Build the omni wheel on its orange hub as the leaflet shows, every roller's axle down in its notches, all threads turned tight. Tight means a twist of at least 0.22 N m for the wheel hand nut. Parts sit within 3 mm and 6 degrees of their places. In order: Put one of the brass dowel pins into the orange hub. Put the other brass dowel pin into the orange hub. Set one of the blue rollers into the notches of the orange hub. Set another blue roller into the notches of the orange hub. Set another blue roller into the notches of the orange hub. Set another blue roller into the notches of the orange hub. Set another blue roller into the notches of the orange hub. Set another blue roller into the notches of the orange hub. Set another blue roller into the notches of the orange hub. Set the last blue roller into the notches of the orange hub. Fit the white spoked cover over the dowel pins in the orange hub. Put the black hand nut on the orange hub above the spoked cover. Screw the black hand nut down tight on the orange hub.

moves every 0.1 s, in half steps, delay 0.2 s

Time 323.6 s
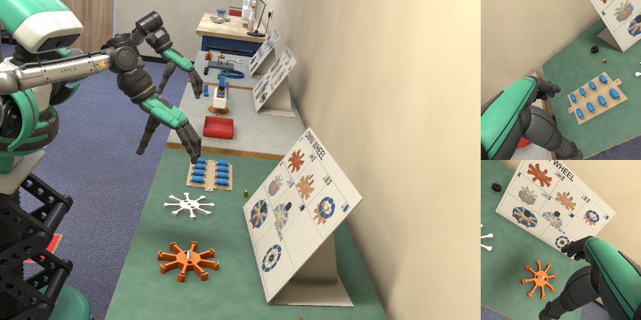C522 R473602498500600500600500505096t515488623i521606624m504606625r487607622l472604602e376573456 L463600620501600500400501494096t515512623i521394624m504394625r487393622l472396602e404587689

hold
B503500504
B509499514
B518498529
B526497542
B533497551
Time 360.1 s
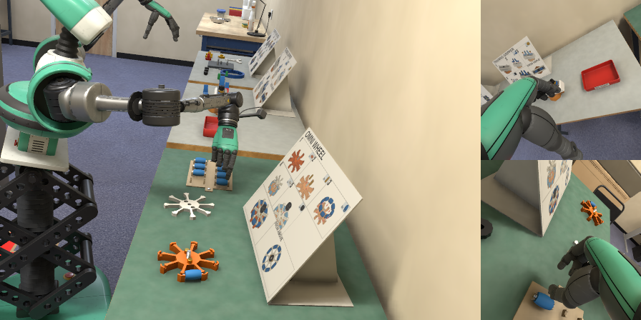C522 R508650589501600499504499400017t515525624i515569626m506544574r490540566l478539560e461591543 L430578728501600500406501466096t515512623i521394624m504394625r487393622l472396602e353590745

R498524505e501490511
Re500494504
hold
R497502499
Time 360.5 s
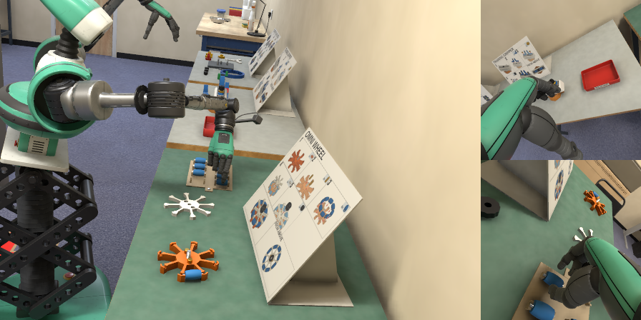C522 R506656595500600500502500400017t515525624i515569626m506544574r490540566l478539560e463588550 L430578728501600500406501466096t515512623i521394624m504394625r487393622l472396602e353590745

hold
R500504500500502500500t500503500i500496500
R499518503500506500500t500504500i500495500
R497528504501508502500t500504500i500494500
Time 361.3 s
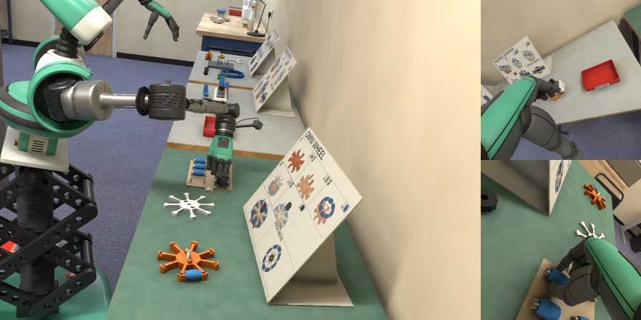C522 R506660595500600500498500400010t515529624i515563626m506544574r490540566l478539560e464590552 L430578728501600500406501466096t515512623i521394624m504394625r487393622l472396602e353590745

Rt501511497i502488496m500500497r500500497l501500497
R500494500t501514496i502485495
R498478501m500500497r500500497l501500497
R501458493499498498500t501514496i502485495m500500497r500500497l501501497e490464494
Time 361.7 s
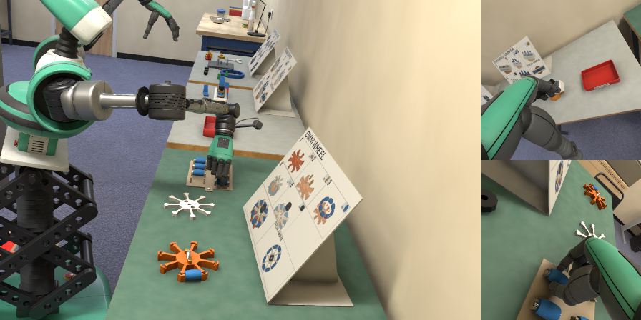C522 R506660595500600500498500400008t515530624i515562625m506544572r490540564l479539558e464590552 L430578728501600500406501466096t515512623i521394624m504394625r487393622l472396602e353590745

R507442465500488496500m500500497e481450467
R514440430500478496500m500500497r500501497l500500498e467456434
R520464392500470496500m500500497r500501497l500500498
R525484371501464493500
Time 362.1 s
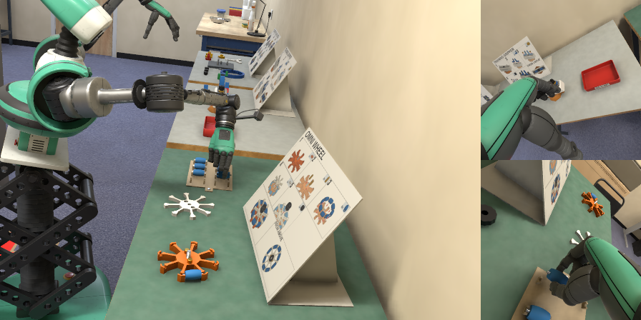C522 R507651591502600500503500400008t515530624i515561625m507544568r490540560l479540555e462584549 L430578728501600500406501466096t515512623i521394624m504394625r487393622l472396602e353590745

R523498359503464492500t502514496m500500497r500501498l500501498
R519500359503464492500
R513500360503464492500
R506500360503462492500m500501498r500501499l500501499
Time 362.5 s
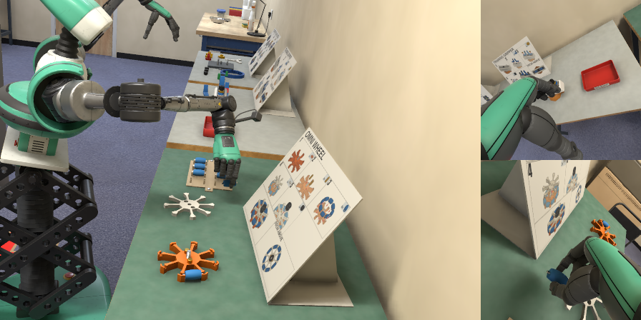C522 R512648565505600503527501404008t515530624i515561625m507544565r490541557l479540552e451584527 L430578728501600500406501466096t515512623i521394624m504394625r487393622l472396602e353590745

R503500358502462490500
R499500355502464490500
R492500354503464492500r499501499
R488500354503464492500
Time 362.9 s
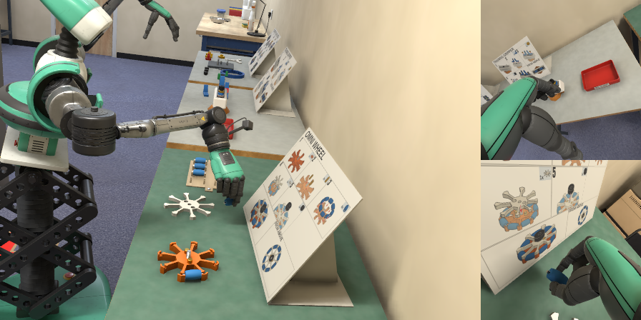C522 R513648537509599507551501414008t516530624i515561625m507545563r490542556l478541551e431598505 L430578728501600500406501466096t515512623i521394624m504394625r487393622l472396602e353590745

R482498357503464492500
R478498357504464494500
R471500358505464493500
R469504366505464493500
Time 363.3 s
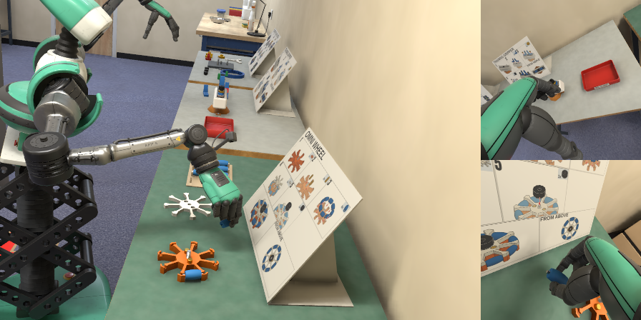C522 R511648509511599512571500429008t516530624i515561625m507545563r489543556l478541551e408614497 L430578728501600500406501466096t515512623i521394624m504394625r487393622l472396602e353590745

R471514383504468494500e464528504
R478526411503474496500
R489534452
R496532484500494500500
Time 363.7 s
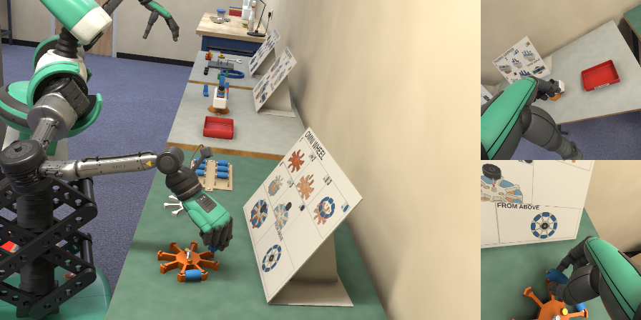C522 R505650484511598519585500448008t516530624i515561625m507545563r489543556l478541551e396620497 L430578728501600500406501466096t515512623i521394624m504394625r487393622l472396602e353590745

hold
R498506501
hold
hold
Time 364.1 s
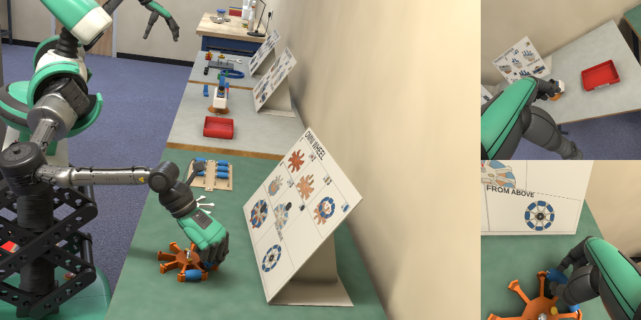C522 R504655480510598520588501452008t516530624i515561625m507545563r489543556l478541551e395622498 L430578728501600500406501466096t515512623i521394624m504394625r487393622l472396602e353590745

R500504500498502501500
R502510499496504502500
R502512499497504504500
R499510498
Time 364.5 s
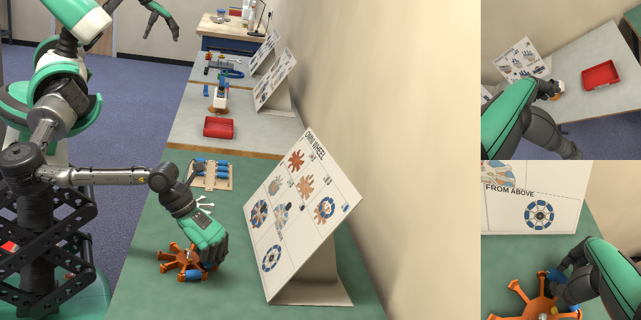C522 R504656479510598519587500451008t516530624i515561625m507545563r489543556l478541551e395622498 L430578728501600500406501466096t515512623i521394624m504394625r487393622l472396602e353590745

R499508498496500502500
R499508498493500504500
R501508502484500508500
R503510505477500512500
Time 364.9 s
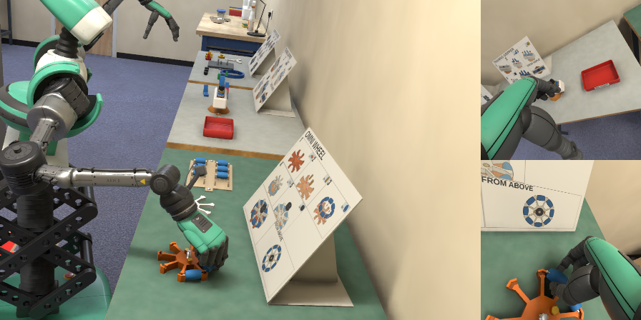C522 R504658479509598517587501450008t516530624i515561625m507545563r489543556l478541551e395622498 L430578728501600500406501466096t515512623i521394624m504394625r487393622l472396602e353590745

R504512507475500513500
R504512507479500513500
R502506504487500509500
R501502502
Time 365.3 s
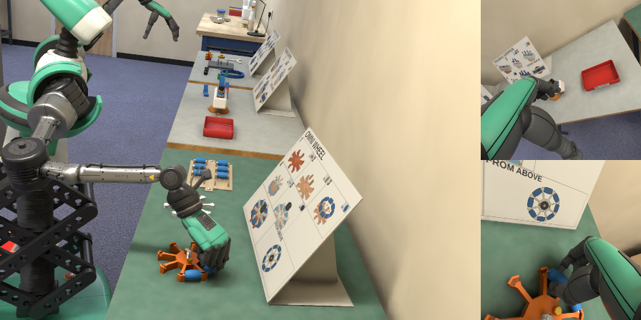C522 R504660479501600502586500450008t516530624i515561625m507545563r489543556l478541551e397619497 L430578728501600500406501466096t515512623i521394624m504394625r487393622l472396602e353590745

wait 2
R498502501t500507498i501493498
Rt500499500i500499500
Ri500501500
R500498500t500498500i500501500
